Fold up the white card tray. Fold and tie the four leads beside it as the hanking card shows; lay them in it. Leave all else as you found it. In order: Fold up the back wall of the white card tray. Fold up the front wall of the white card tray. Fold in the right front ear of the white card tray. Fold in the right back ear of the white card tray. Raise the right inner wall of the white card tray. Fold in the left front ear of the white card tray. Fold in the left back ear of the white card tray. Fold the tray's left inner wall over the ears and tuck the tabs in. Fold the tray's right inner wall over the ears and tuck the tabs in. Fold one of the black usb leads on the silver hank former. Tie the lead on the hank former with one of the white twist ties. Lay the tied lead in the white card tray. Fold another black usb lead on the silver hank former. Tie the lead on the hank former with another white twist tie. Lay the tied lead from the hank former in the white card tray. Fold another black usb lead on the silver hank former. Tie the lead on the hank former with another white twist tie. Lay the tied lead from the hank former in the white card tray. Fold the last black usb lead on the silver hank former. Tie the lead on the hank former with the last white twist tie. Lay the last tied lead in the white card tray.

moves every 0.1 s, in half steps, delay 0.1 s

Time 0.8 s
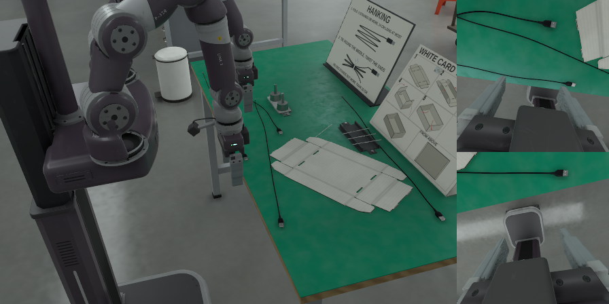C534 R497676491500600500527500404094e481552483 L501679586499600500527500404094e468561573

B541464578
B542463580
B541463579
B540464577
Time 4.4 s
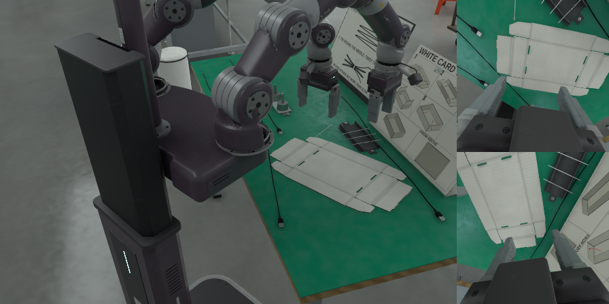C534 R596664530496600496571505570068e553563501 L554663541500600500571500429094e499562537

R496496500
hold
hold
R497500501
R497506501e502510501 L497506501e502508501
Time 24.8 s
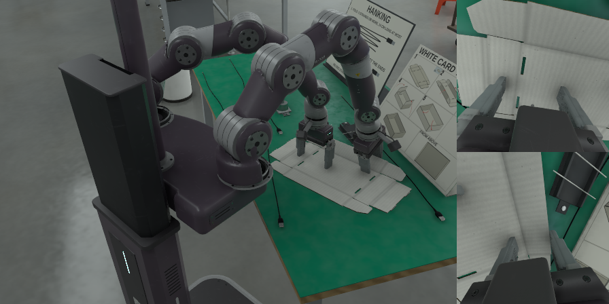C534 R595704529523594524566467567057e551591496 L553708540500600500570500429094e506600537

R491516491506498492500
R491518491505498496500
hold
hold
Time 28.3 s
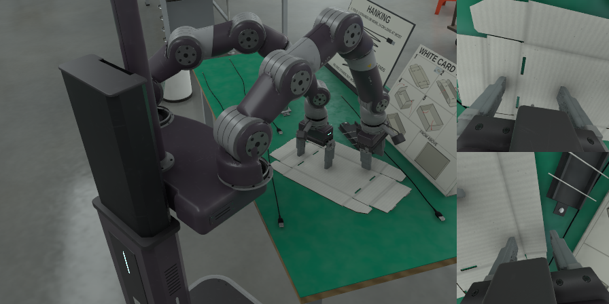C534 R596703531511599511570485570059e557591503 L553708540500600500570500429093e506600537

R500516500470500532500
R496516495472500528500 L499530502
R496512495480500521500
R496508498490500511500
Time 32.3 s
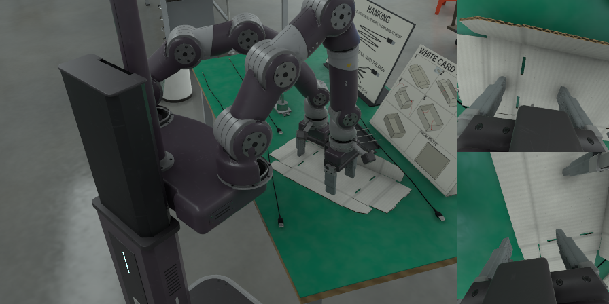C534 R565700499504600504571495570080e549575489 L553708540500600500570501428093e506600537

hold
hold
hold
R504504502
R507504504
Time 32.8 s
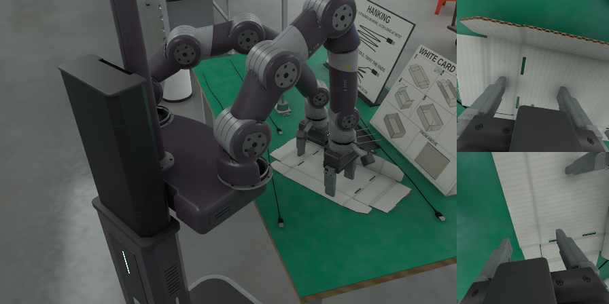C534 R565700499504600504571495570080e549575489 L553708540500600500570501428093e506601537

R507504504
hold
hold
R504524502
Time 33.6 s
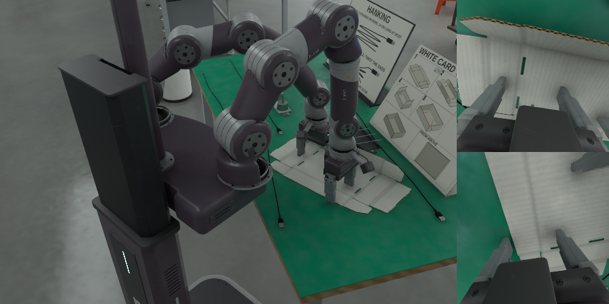C534 R565707499503600504571495570080e551582490 L553708540500600500570501428093e506601537

R504512502
hold
R504512502
hold
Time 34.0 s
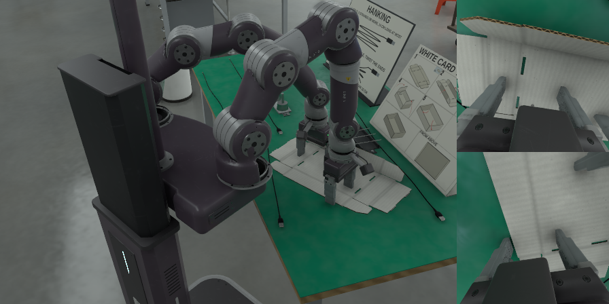C534 R565708499503600503571496570078e552582491 L553708540500600500570501428093e506601537

hold
hold
R504502500500500500500 L504502500500500500500
R504502500499500502497
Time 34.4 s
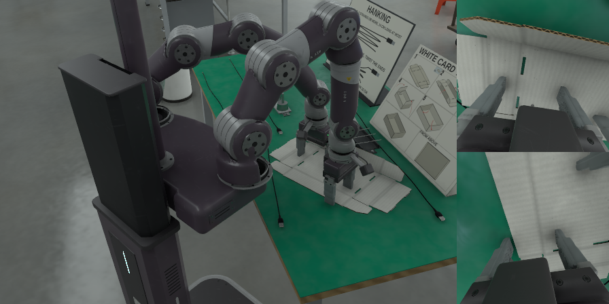C534 R564708498503600503571496570078e553582491 L553708540500600500570500428093e506601537

hold
R502502501501500498500
hold
R500502500500500500492
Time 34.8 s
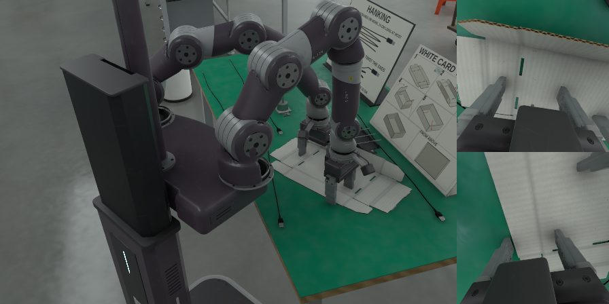C534 R565708498503600503571496570076e552582491 L554708540500600500570500428094e506600537

R500504500500500500500 L496508500
R498504499498500499506 L496512500502500501500
R500506500 L496516500
R497506501500500500500 L496520500
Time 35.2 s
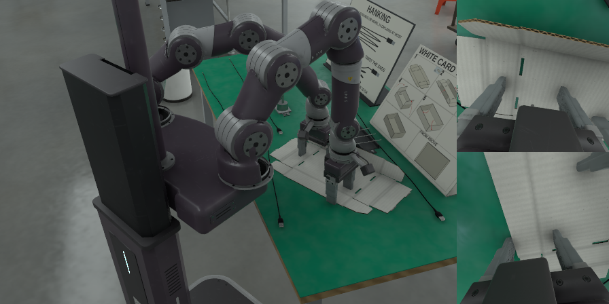C534 R565708498503600502571496570075e553582491 L554708540500600501570501428094e506601537

hold
hold
R499508502
hold
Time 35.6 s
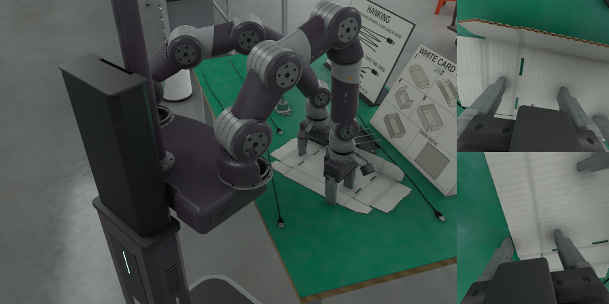C534 R565708498503600503571496570075e552582491 L554708540500600500570500428094e506601537

R499506502501500498492
Re481510493 Le507512499
R501506503500500500492
hold
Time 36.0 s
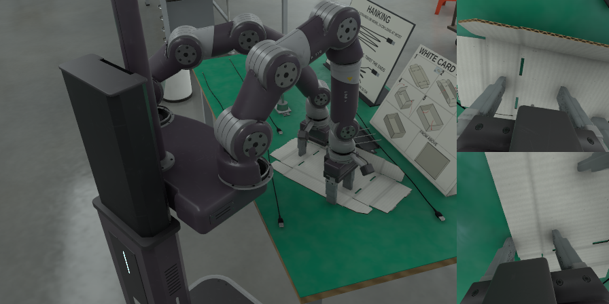C534 R565708498503600503571496571066e550582490 L554708540500600501570500428094e506601537

R502506505500500500492 L496520500501500503500
hold
hold
R505506507500500500492
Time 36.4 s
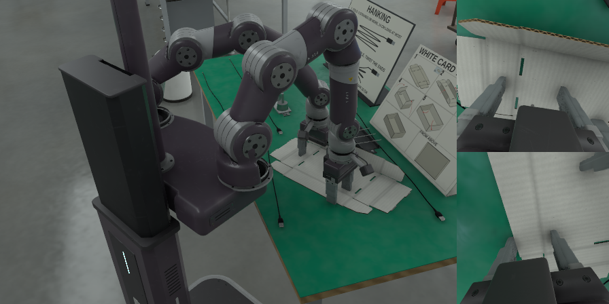C534 R564708498503600503571496570062e550582490 L554708540500600501570501428094e506601537

L496520500
hold
hold
R507506508500500500492
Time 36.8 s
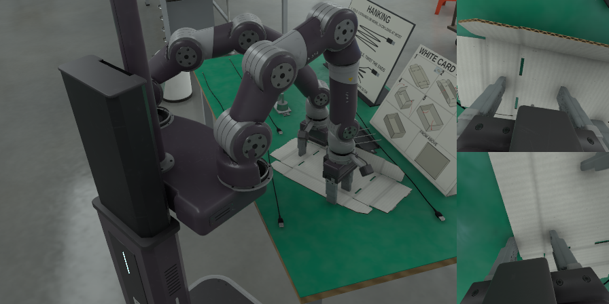C534 R564708498503600503571496570059e550582490 L554708540500600501570501428094e506601537

hold
hold
hold
hold
R508506511500500500492
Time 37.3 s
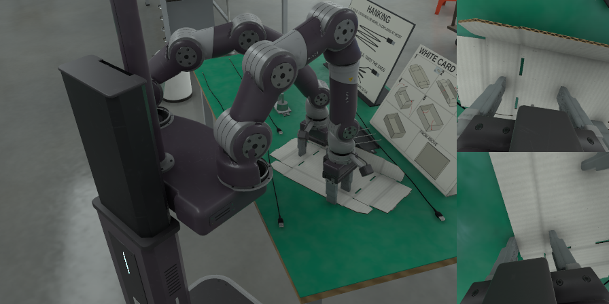C534 R564708497503600502571496570057e550582490 L554708540500600501570501428094e506601537

hold
hold
hold
hold
hold
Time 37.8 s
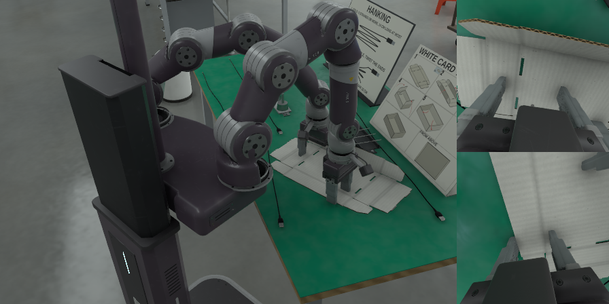C534 R564708497503600502571496570056e551582490 L554708540500600501570501428094e506601537

hold
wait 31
R508506511498500504500
R508504511492500507500
R508502511486500513500
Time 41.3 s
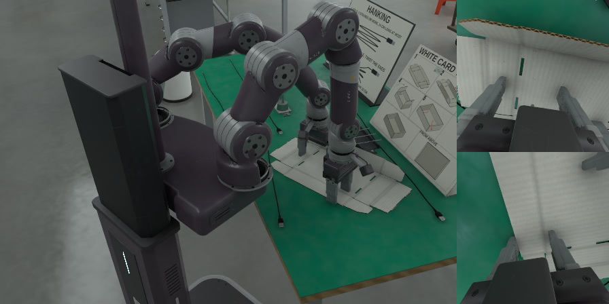C534 R564707497500600500571500571055e551582491 L554708540500600501570501429094e506601537

R507500513484500519500
R507498513481500519494
R507496513480502521500
R507496513482502522500
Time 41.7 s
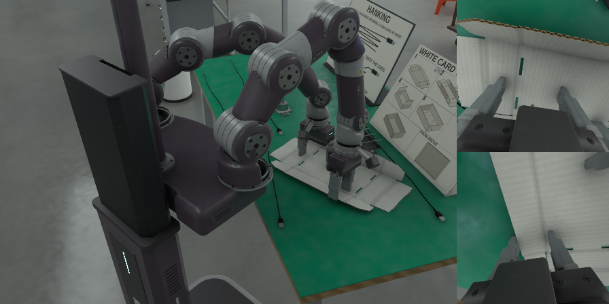C534 R565706498488598486570519569048e553584495 L554708540500600501570500429093e506601537

R503496508482500522500
R504496506485500517500
hold
hold
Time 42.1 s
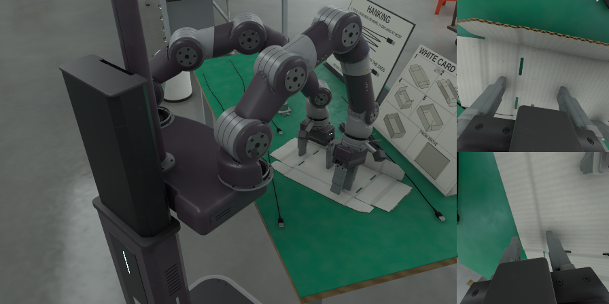C534 R566704499476594475567535566047e555588498 L554708540500600500570501429093e506601537

hold
R501494503 L496522500
R501486503503498499511 L496524500
R502490501510498489500 L494526499
R501502498519498481511 L494528499
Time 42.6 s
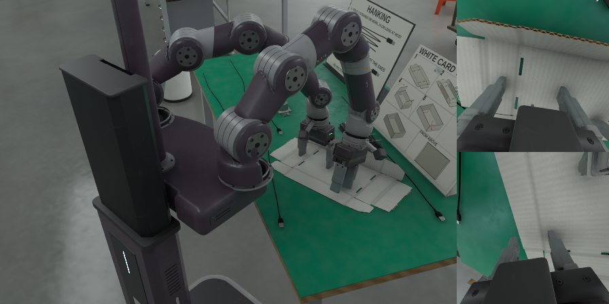C534 R566703500477595477567532567058e553585497 L554708540500600500570501429093e506601537

R501508498524498474500
R501508498527498473511
R500506500526500475500
R500506500523500476500
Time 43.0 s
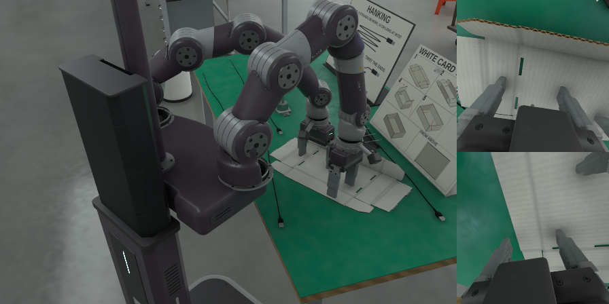C534 R566704499495600494570508571080e550581492 L554708540500600501570501429093e506601537

R503510499514498485500
R504512497
R503512499501500498500
R502510501
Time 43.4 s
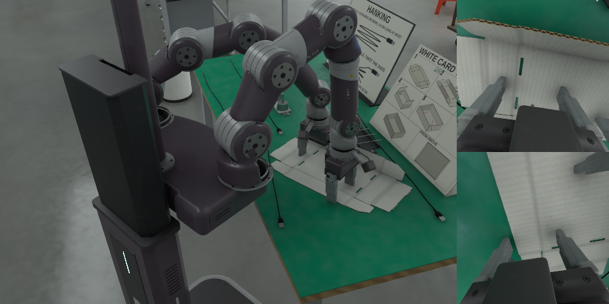C534 R566707499504600503570495572080e550582490 L554708540500600500570501429093e506601537

R500510500
R502508501
hold
hold
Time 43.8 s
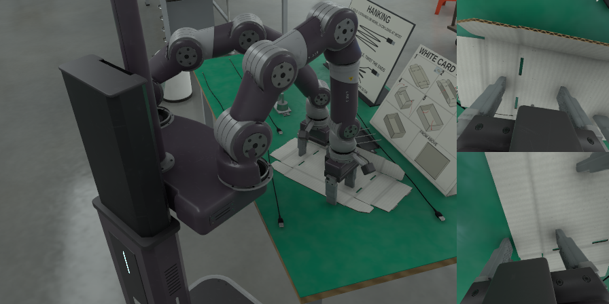C534 R566708499504600503570495571080e551582490 L554708540500600501570500429093e506601537

R502508501500500500500
R502510501
R502512501
R502514501
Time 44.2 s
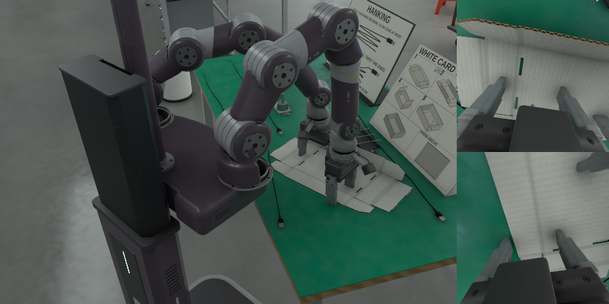C534 R566708499503600503570496572079e551583490 L554708540500600501570500429093e506601537

R502514501501500498492
R503514504
R503514504501500498492
hold
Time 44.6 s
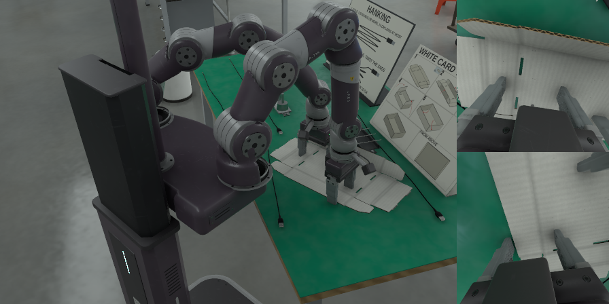C534 R565708499503600503570496572071e551583490 L554708540500600501570500429093e506601537

R504514505501500498492
hold
R504514505501500498492
hold
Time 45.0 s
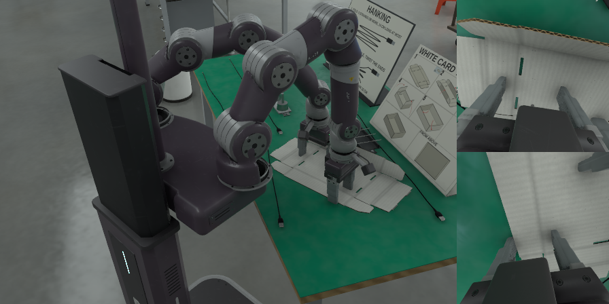C534 R565708498503600503570496572063e550583490 L554708540500600501570500429093e506601537

hold
R507514508500500500492
hold
R507514508
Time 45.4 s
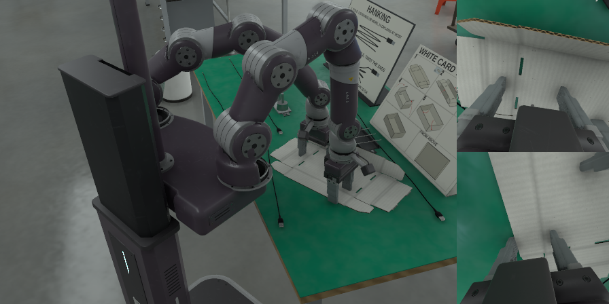C534 R565708498503600503570496572059e551583490 L554708540500600501570500429093e506601537

hold
hold
hold
hold
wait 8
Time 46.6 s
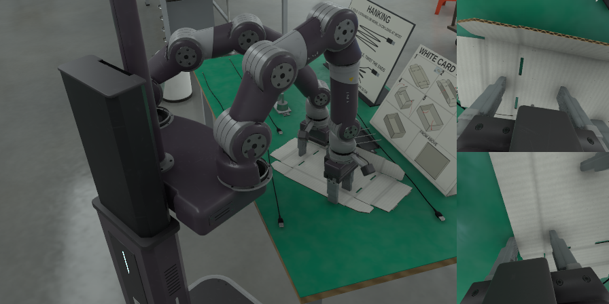C534 R565708498503600503570496572058e551583490 L554708540500600501570500429093e506601537

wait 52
R509514509500500500486
R508512511495500504500
R508510511491500509500
R510508512486500513500
R510508512486500515500
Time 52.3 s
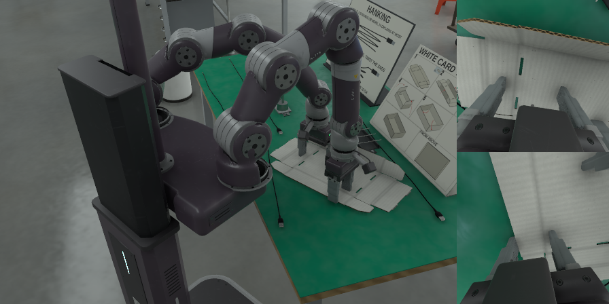C534 R565707498498600497570504572056e552583492 L554708540500600501570501429093e506601537

R509508514485500517500
R511506514485500517500
R511506514485500517500
R511506514485500517500
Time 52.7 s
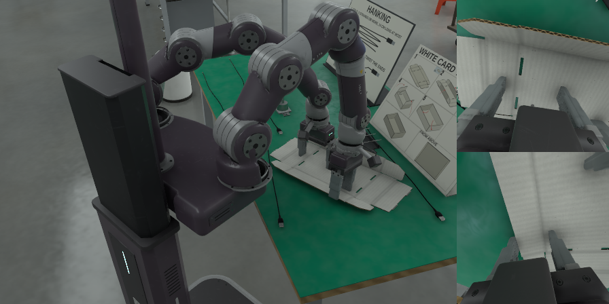C534 R565706498486598484568521570055e553585495 L554708540500600501570501429093e506601537

R512508515485500517500
R511508517486500515500
R511510517488500514500
R511510517490500511500
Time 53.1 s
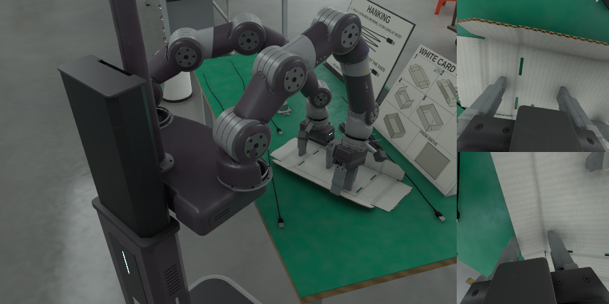C534 R566704498475593472565538566052e556589499 L554708540500600501570501429093e506601537

hold
hold
hold
R511514514503500499500
hold
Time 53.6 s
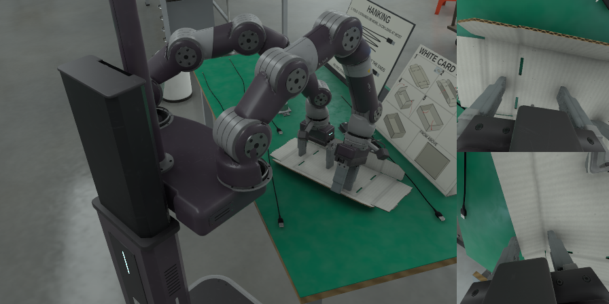C534 R566704498472591469564541565052e556591500 L554708540500600501570501429093e506601537

hold
hold
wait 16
R504504509504500497510
R498494504509502496508
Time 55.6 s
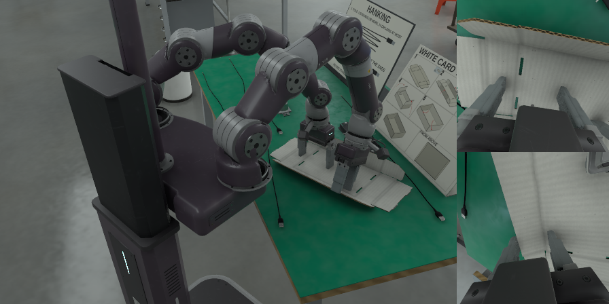C534 R566704498472591469563542565052e556590499 L554708540500600501570501429093e506601537

R493500496524502488500
R485506486540502480500
R488508487541502465500
R499508493531502453500
